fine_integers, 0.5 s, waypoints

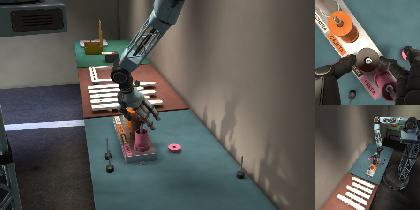R 533 190 915, 33 22 -92, 59 -81 2, 49, tips 0 -37 175, 30 94 176, 0 36 177, -30 94 177. Camera -91 -1154 1576, 44 81 -37, 88 -48 1
53312,19024,91474,-28278,-9268,-5943,4945,0,-3715,17481,3034,9398,17598,0,3561,17700,-3034,9423,17654

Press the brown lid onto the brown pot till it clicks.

53278,18861,91833,-28342,-9266,-5823,5213,0,-3815,17481,3034,9407,17591,0,3791,17746,-3034,9415,17661
